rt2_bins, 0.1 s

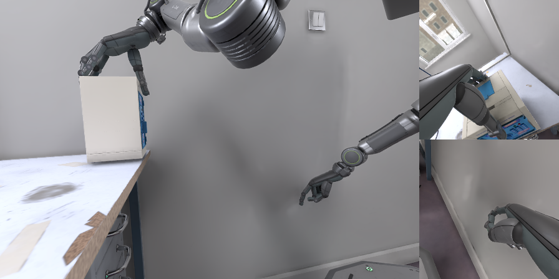R 345 -192 439, 0 0 -100, 100 0 0, 0, tips 39 93 113, 35 131 144, 6 48 76, -12 45 70, -26 45 65. L 644 492 916, 12 10 -99, -52 -84 -15, 114, tips 17 18 145, 25 -131 146, 5 -127 148, -15 -128 143, -33 -119 125. Camera 75 712 799, 71 -70 -7, -70 -71 -5

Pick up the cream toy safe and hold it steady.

0 128 128 128 128 128 128 255 128 128 128 128 128 128 128 128 128 128 128 128 128 128 128 127 128 126 128 128 128 3 128 138 126 128 123 127 128 126 128 128 127 127 128 129 129
